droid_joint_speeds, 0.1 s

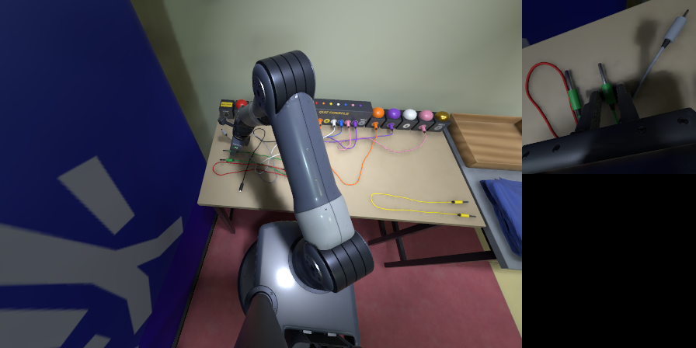R joints -30 59 79 31 36 -84, 494 327 15, 0 35 -94, 100 -1 0, 25. Torso joints 498. Base. Head 5 62. Camera 5 160 729, 47 4 -88, 9 -100 0

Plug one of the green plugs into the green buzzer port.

[0.00, 0.02, 0.00, 0.01, -0.02, -0.01, 1.00, -0.001, 0.000, 0.000, 0.00, 0.00, 0.00]
